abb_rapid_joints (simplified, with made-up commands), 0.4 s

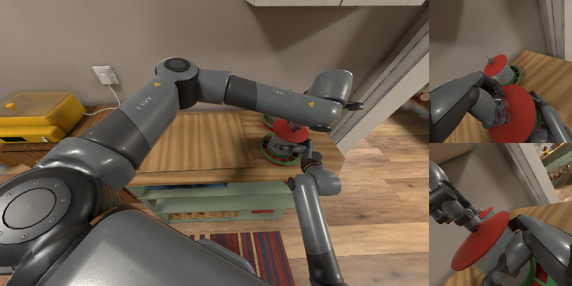R joints 2 12 -21 108 9 -28 84, 625 -73 852, 46 85 -26, 88 -48 0, 96, tips 17 -15 121, 29 107 123, 6 101 125, -17 100 122. L joints 92 29 -82 91 59 -86 100, 624 -69 940, -1 -1 -100, -96 -29 1, 33, tips 17 -22 124, 26 -71 125, 6 -72 124, -13 -40 66. Torso joints 555. Base. Head 25 49. Camera 120 33 1312, 59 27 -76, 42 -91 0
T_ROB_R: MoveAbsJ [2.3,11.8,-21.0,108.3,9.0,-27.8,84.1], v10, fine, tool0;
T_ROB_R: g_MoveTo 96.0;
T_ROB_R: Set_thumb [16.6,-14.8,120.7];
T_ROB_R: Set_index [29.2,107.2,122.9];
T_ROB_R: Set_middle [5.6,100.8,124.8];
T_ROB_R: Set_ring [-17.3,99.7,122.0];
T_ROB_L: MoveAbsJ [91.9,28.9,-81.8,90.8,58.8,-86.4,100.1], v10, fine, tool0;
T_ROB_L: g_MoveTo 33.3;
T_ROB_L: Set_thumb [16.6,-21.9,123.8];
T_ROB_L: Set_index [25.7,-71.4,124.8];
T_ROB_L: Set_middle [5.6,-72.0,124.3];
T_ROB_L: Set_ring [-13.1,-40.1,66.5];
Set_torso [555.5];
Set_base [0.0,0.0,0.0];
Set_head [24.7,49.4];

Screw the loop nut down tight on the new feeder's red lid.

T_ROB_R: MoveAbsJ [2.2,11.8,-21.1,107.9,8.9,-27.5,83.9], v10, fine, tool0;
T_ROB_R: g_MoveTo 86.9;
T_ROB_R: Set_thumb [14.1,-1.0,122.8];
T_ROB_R: Set_index [29.3,87.1,127.6];
T_ROB_R: Set_middle [6.6,95.4,124.8];
T_ROB_R: Set_ring [-17.3,95.5,122.6];
T_ROB_L: MoveAbsJ [94.5,14.5,-80.4,71.0,66.2,-105.3,123.3], v200, fine, tool0;
T_ROB_L: g_MoveTo 22.7;
T_ROB_L: Set_thumb [17.2,-30.0,122.5];
T_ROB_L: Set_index [25.4,-65.7,123.9];
T_ROB_L: Set_middle [5.6,-68.1,124.3];
T_ROB_L: Set_ring [-13.1,-40.1,66.6];
